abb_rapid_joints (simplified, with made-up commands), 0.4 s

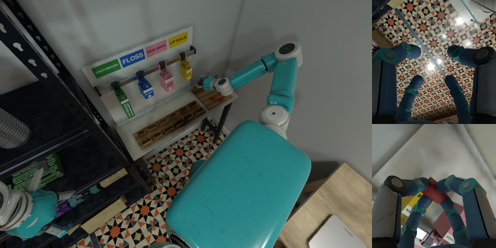R joints 75 92 -104 129 7 -54 16, 484 -435 224, 82 -18 -54, 17 98 -6, 22, tips 0 -17 122, 13 0 120, 0 19 123, -12 0 120. L joints 110 95 -64 114 -51 115 -37, 294 359 516, 1 0 -100, 0 -100 0, 48, tips 0 31 123, 30 0 124, 0 -30 124, -30 0 124. Torso joints 576. Base. Camera 61 186 976, 33 -39 -86, -75 -67 1
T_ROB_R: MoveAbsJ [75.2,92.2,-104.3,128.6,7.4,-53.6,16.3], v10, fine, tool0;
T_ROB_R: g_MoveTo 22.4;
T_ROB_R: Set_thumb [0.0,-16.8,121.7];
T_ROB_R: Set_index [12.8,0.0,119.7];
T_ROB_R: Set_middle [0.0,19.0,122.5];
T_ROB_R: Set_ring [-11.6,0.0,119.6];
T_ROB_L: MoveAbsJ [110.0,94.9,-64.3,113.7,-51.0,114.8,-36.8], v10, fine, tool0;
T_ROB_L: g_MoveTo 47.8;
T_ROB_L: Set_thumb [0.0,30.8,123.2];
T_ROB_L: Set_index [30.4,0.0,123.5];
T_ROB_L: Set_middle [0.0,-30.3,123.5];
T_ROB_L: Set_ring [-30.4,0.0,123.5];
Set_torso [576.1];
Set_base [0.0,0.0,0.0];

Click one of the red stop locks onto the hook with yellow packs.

T_ROB_R: MoveAbsJ [72.9,89.2,-103.0,131.3,-11.5,-66.5,28.6], v150, fine, tool0;
T_ROB_R: g_MoveTo 7.7;
T_ROB_R: Set_thumb [0.0,17.1,92.3];
T_ROB_R: Set_index [-24.3,1.0,84.7];
T_ROB_R: Set_middle [0.0,-25.0,71.5];
T_ROB_R: Set_ring [24.5,1.0,84.6];
T_ROB_L: MoveAbsJ [110.1,94.8,-64.2,113.4,-50.9,115.1,-36.8], v10, fine, tool0;
T_ROB_L: g_MoveTo 48.0;
T_ROB_L: Set_thumb [0.0,31.1,123.3];
T_ROB_L: Set_index [30.7,0.0,123.6];
T_ROB_L: Set_middle [0.0,-30.7,123.6];
T_ROB_L: Set_ring [-30.7,0.0,123.6];
Set_torso [574.4];
Set_base [-0.2,0.0,0.0];
